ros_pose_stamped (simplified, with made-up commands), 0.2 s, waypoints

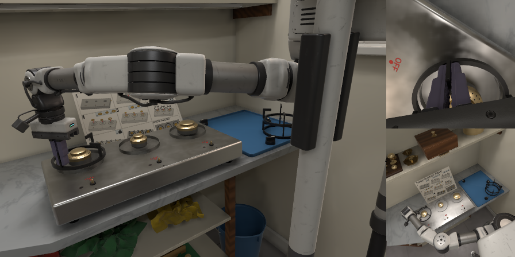R 626 532 944, 0 0 -100, 67 74 0, 5. Base. Camera -146 518 1269, 83 -44 -35, -48 -87 -6
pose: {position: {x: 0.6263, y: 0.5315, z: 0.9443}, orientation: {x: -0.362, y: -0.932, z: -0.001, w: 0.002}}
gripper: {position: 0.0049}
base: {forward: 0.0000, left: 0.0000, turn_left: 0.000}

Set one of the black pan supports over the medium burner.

pose: {position: {x: 0.6261, y: 0.5317, z: 0.9393}, orientation: {x: -0.361, y: -0.932, z: 0.001, w: -0.005}}
gripper: {position: 0.0003}
base: {forward: -0.0001, left: -0.0001, turn_left: 0.000}
